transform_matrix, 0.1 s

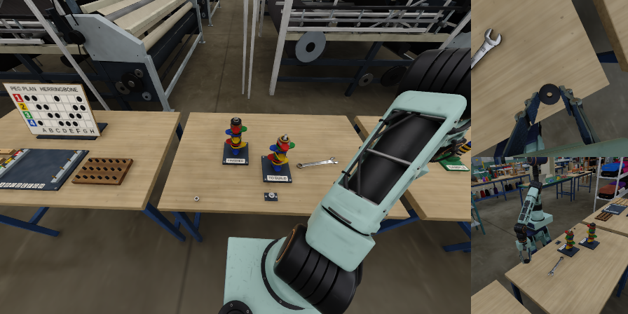R 348 -432 933, 0 0 -100, -25 -97 0, 49. Base. Camera -4 139 1542, 62 3 -78, 5 -100 0
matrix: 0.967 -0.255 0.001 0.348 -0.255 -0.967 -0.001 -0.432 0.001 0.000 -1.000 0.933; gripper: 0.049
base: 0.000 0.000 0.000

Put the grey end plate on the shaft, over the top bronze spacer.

matrix: 0.967 -0.255 -0.001 0.374 -0.255 -0.967 0.006 -0.384 -0.002 -0.005 -1.000 0.963; gripper: 0.045
